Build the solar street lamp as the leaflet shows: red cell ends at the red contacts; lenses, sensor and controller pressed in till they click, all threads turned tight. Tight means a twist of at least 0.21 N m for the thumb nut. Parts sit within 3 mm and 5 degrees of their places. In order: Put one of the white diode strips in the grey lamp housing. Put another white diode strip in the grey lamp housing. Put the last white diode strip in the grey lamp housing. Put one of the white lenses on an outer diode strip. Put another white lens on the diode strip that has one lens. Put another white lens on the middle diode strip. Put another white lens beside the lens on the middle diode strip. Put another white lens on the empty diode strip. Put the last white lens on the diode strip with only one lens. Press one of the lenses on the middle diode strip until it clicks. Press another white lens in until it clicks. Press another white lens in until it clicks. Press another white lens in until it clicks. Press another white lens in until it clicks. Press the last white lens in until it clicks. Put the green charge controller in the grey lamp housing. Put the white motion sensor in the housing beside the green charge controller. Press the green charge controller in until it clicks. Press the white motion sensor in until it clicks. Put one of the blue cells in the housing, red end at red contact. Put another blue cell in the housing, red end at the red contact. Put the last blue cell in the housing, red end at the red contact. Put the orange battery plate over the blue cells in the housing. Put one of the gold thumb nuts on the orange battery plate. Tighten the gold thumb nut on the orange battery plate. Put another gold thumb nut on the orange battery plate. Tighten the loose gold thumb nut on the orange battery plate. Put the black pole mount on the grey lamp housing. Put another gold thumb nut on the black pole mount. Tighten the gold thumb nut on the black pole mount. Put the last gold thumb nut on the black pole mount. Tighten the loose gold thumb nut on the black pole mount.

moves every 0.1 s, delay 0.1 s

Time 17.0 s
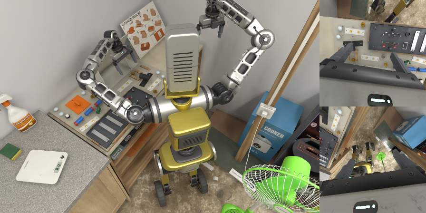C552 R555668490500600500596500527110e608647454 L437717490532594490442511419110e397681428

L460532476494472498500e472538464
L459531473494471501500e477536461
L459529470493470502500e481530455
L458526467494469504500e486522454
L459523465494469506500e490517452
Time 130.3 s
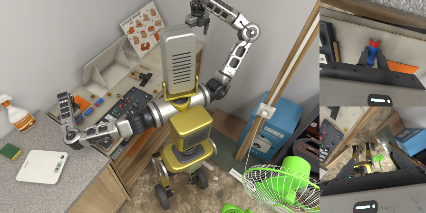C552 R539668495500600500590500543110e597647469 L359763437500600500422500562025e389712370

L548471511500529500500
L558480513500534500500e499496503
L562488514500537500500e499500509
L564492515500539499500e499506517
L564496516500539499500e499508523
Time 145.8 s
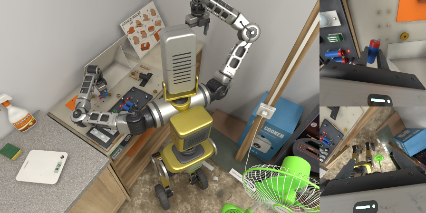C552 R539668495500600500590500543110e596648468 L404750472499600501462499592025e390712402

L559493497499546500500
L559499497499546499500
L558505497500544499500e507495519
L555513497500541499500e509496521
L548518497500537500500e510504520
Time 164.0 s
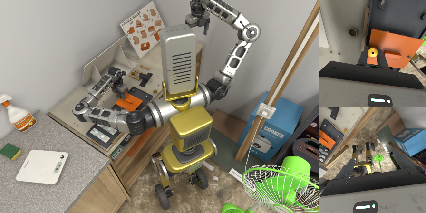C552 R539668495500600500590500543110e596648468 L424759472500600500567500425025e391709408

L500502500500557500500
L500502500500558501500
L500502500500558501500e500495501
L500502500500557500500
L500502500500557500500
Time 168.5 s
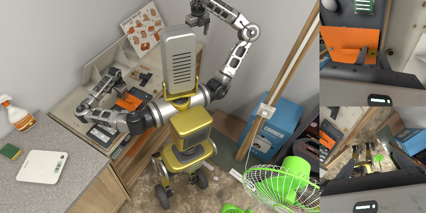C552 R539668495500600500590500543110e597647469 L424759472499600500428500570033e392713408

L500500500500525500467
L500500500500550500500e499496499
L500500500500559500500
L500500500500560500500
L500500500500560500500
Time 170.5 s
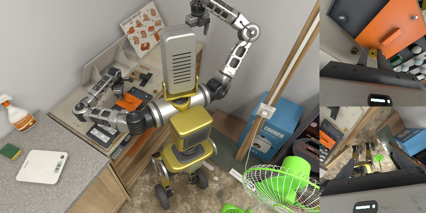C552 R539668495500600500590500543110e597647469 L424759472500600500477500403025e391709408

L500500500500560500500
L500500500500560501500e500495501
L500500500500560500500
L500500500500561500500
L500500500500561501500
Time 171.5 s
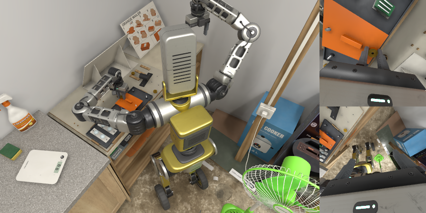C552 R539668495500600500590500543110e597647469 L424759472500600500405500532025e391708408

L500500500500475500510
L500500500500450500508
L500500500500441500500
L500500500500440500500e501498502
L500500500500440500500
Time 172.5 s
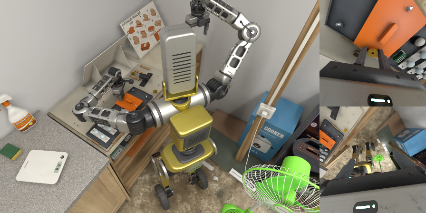C552 R539668495500600500590500543110e597647469 L424759472500600500503500400033e391709408

L500500500500440500500e500498501
L500500500500440500500
L499500500501440500500
L500500500501440500500
L500500500500439500500
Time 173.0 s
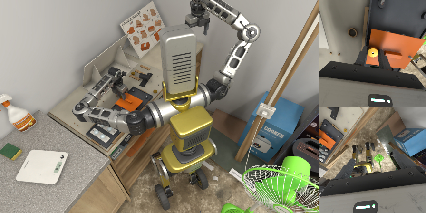C552 R539668495500600500590500543110e596648468 L424759472500600501591500459033e391709408

L500500500500439500500
L500500500500440500500
L500500500500440500500
L500500500500440500500
L500500500500440500500e500499500
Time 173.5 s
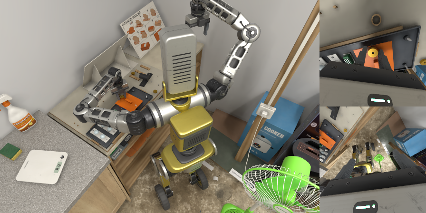C552 R539668495500600500590500543110e596648468 L423759472500600500576500565033e391711408

L500500500500440500500
L500500500500440500500
L500501500500440500500
L500500500500439500500
L500500500500439500500
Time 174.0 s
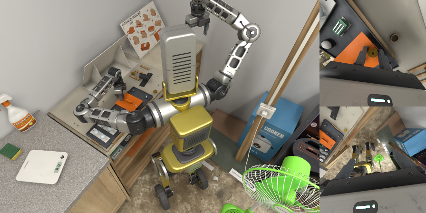C552 R539668495500600500590500543110e597647468 L424759472500600500474500597033e391712408

L500500500501444500500
L500500500500465500500
L500500500500487500500
hold
hold
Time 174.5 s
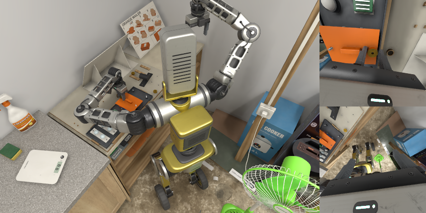C552 R539668495500600500590500543110e597647468 L424759472500600500428499569033e391713408

L500500500500525500467e499496499
L500500500500550500500
L500500500500560500500
L500500500500560500500
L500500500500560500500
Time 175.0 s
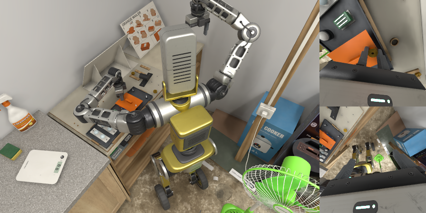C552 R539668495500600500590500543110e597647469 L424759472500600500511500599025e391711408

L500500500500561501500
L500499500500561501500
L500499500500560500500e499496499
L500499500499560500500
L500499500500560500500
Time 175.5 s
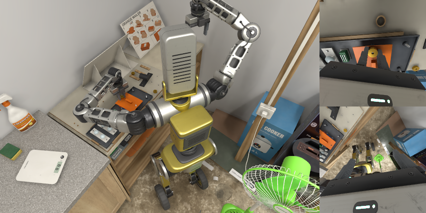C552 R539668495500600500590500543110e597647469 L424760472500600500590500543025e391710408

L500499500500560500500
L500499500500561500500
L500499500500561500500
L500499500500560501500e499496499
L500499500500560501500
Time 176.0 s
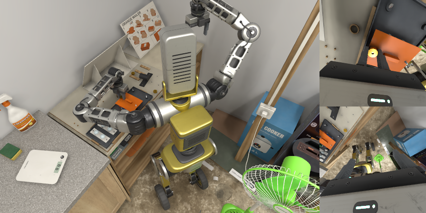C552 R539668495500600500590500543110e597647469 L424760472500600500578500437025e391710408

L500499500500560500500
L500499500500560500500
L500499500500561500500
L500499500500561500500
L500499500500560500500e499496499
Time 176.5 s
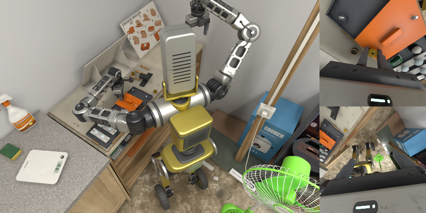C552 R539668495500600500590500543110e597647469 L424760472500600500477500403025e391709408

L500499500500560500500
L500499500500560500500
L500499500500560501500
L500499500500561501500
L500499500500561500500
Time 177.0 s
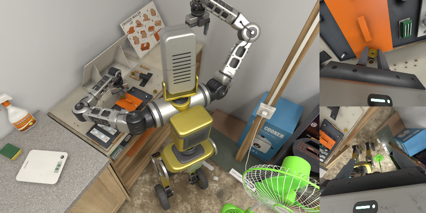C552 R539668495500600500590500543110e597647469 L424760472500600500401500490025e391708408

L500499500500556500500
L500499500500535500500
L500499500500513500500
hold
hold
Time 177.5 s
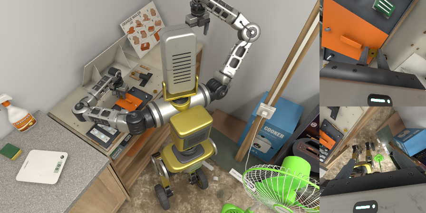C552 R539668495500600500590500543110e597647469 L424760472500600500405500532025e391708408

hold
hold
L500498500
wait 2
L500498500500475500510e500495501
L500498500500450500508
L500498500500441500500
L500498500500440500500
L500498500500439500500
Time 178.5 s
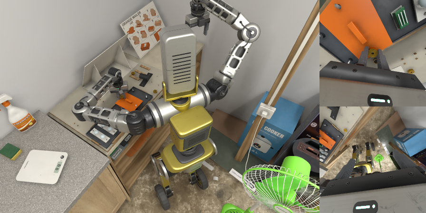C552 R539668495500600500590500543110e596648468 L424760472500600500411500454025e391708408

L500498500500439500500
L500501499500440500500
L500501500500440500500
L500500500500440500500
L500500500500440500500e500500500
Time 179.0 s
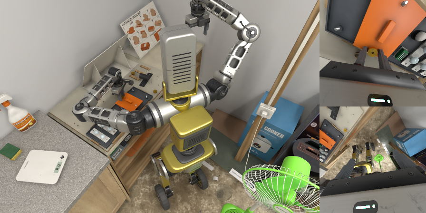C552 R539668495500600500590500543110e596648468 L424759472500600500492500400033e391709408

L500500500500440500500
L500500500500440500500
L501501500500440500500
L500500500501440500500
L500500500501439500500e499499498
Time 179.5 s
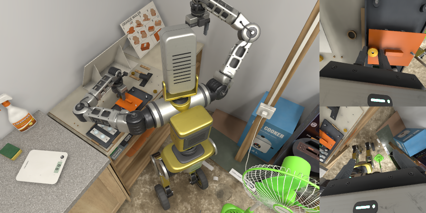C552 R539668495500600500590500543110e597647468 L424759472500600500586500449033e391710408

L500500500500439500500
L500500500500440500500
L500500500500440500500
L500500500500440500500
L500500500500440500500
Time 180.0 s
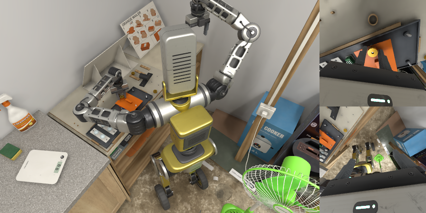C552 R539668495500600500590500543110e597647468 L424759472500600500583500556033e391710408

L500500500501440500500e500499500
L500500500501440500500
L500500500500440500500
L500500500500439500500
L500500500500439500500
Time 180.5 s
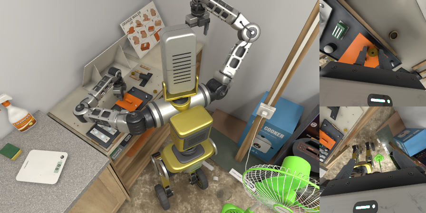C552 R539668495500600500590500543110e597647468 L424759472499600500474500597033e391711408

L500500500500444500500
L500500500500465500500
L500500500500487500500
hold
hold
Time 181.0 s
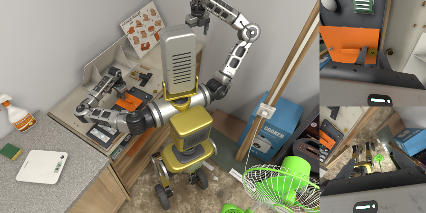C552 R539668495500600500590500543110e596647468 L424759472499600500428500570033e392712408

hold
hold
hold
L500501499
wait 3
L500500500500525500467
L500500500500550500500
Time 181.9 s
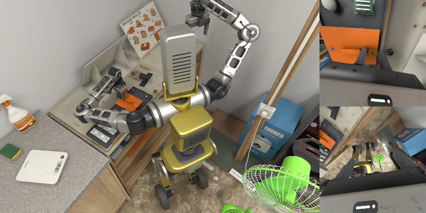C552 R539668495500600500590500543110e596647468 L424759472499600500439499579027e391712408

L500500500500559500500e499496499
L500500500500560500500
L500500500499561500500
L500500500499561500500
L500500500500560500500
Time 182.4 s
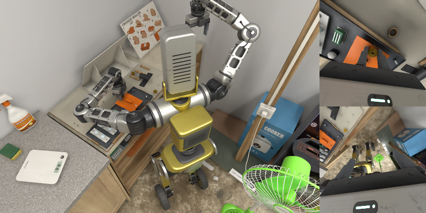C552 R539668495500600500590500543110e596648468 L424759472500600500544500590026e391711408

L500500500500560500500
L500500499500560500500e499495499
L500500499500560500500
L500500499500560501500
L500500499500561501500
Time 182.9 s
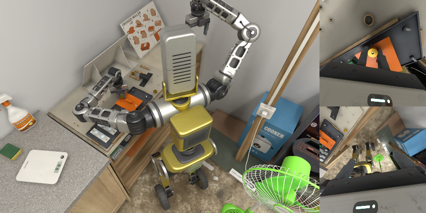C552 R539668495500600500590500543110e597647468 L424759472500600501600500500026e391710408

L500499499499561500500
L499499499499560501500
L499499500500560501500
L499499500500560500500
L499499500500560500500e499495499
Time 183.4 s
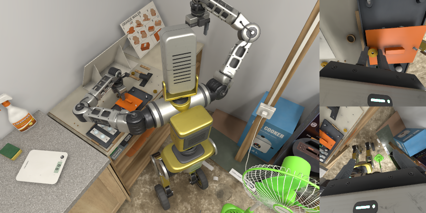C552 R539668495500600500590500543110e597647468 L424760472500600500533500405026e391709408

L499499500500560500500
L499499500500560500500
L499499500500561501500
L499499500500561501500
L499499500500560500500
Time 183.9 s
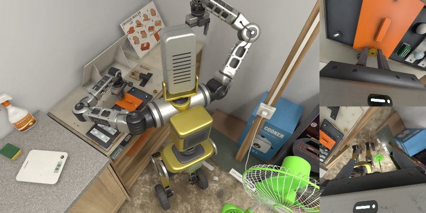C552 R539668495500600500590500543110e596648468 L424760472500600500437500422026e391708408

L499499500500560500500
L499499500500560500500
L499499500500560500500e500494501
L500499500500556501500
L500499500500536501500
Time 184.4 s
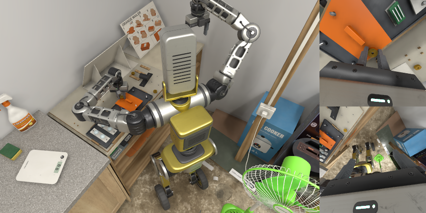C552 R539668495500600500590500543110e596648468 L424760472500600500404500527026e391707408

hold
L500499500500502500500
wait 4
L500498500
hold
hold
L500498500500475500510
L500498500500450500506
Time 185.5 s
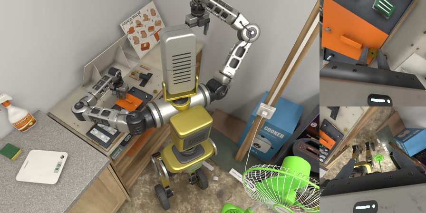C552 R539668495500600500590500543110e596648468 L424759472500600500400500507036e391707408

L500498500500441500500
L500500500500440500500
L500501500500440500500
L500501500500440500500
L500500500500440500500
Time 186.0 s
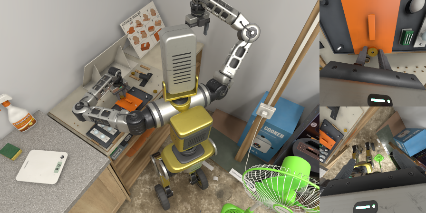C552 R539668495500600500590500543110e596648468 L424759472500600500440500420032e391708408

L500500500500439500500e500499500
L500500500501439500500
L500500500501440500500
L500500500500440500500
L500500500500440500500
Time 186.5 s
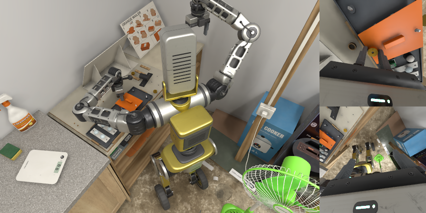C552 R539668495500600500590500543110e597647468 L423759472499600500546500411032e391709408

L501500500500440500500
L500500500500440500500e500500500
L500500500501440500500
L500500500501439500500
L500500500500439500500
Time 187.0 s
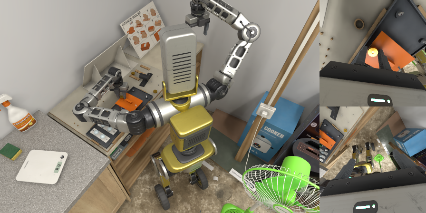C552 R539668495500600500590500543110e597647469 L424759472499600500600500504032e391710408

L500500500500440500500
L500500500500440500500e500500500
L500500500500440500500
L500500500500440500500
L500501500500440500500
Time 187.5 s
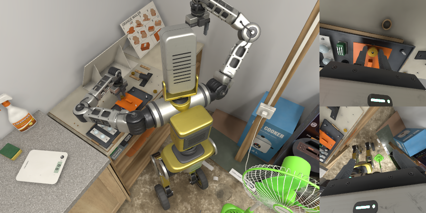C552 R539668495500600500590500543110e597647469 L424759472500600500530500595032e391711408

L500500500501440500500
L500500500501444500500e500499500
L500500500500464500500
hold
hold
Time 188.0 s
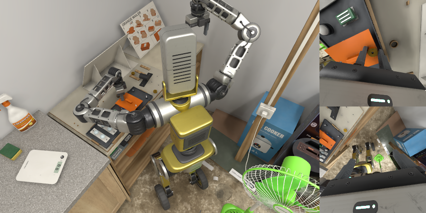C552 R539668495500600500590500543110e597647469 L424759472500600500465500594032e391711408

L500500500500500500500
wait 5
L500501500
hold
hold
hold
L500500500500524500468
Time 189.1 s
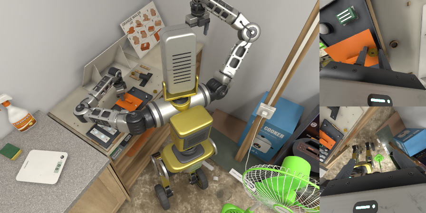C552 R539668495500600500590500543110e597647469 L424759472500600500465500594032e391711408

L500500500500547500500
L500500500500556500500
L500499500500557500500
L500499500500557500500
L500499500500557500500
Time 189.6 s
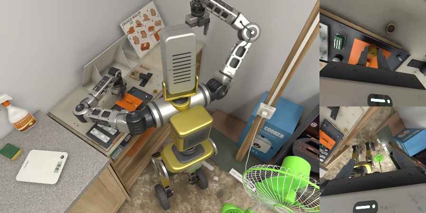C552 R539668495500600500590500543110e597647469 L424760472500600500567500575026e391711408

L500499500500557500500
L500499500500557500500
L500499500500557500500e499496499
L500499500500557501500
L500499500500557501500
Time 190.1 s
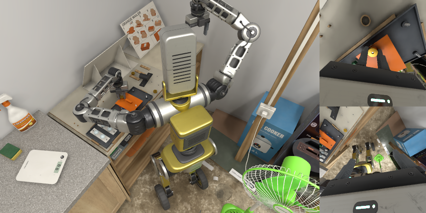C552 R539668495500600500590500543110e597647469 L424760472500600500599500489026e391710408

L500499500500557500500
L500499500500557500500
L500499500500557500500
L500499500500557500500
L500499500500554500500e500495501
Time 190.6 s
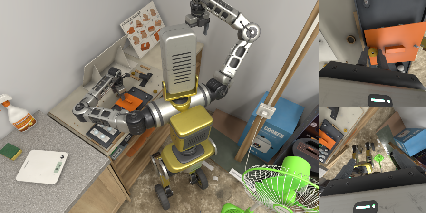C552 R539668495500600500590500543110e597647469 L424760472500600500539501408025e391709408

L500499500500534500500
L500499500500512500500
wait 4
L500498500
hold
hold
L500498500500525500500
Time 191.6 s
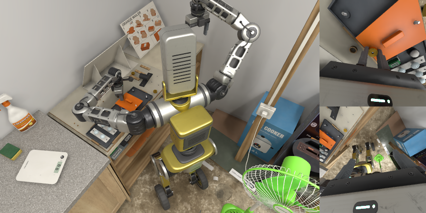C552 R539668495500600500590500543110e596647468 L424760472500600500505500400025e391708408

L500498500500546500500
L500498500500535500500
hold
hold
hold
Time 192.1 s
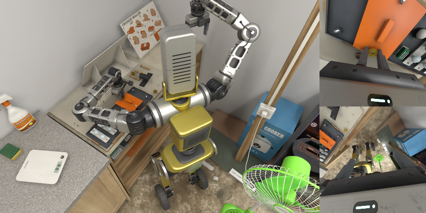C552 R539668495500600500590500543110e596647468 L424760472500600500465500406025e391708408

L500498500500525501500
L500498500500546501500
L500498500500535501500
hold
hold
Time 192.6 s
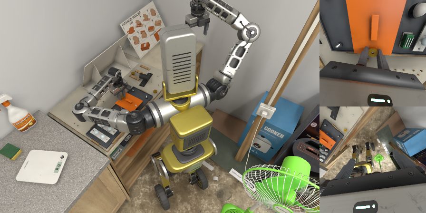C552 R539668495500600500590500543110e596647468 L424760472500600500429500429025e391708408

L500498500500502500500
hold
hold
L500498500500502500515
hold
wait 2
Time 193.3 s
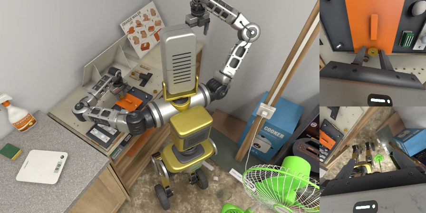C552 R539668495500600500590500543110e597647468 L424759472500600501428500431040e391708408

hold
L500500499
L500498500500499500500
L498492501500496500500
L494487501501491500500
L487487500504479501500
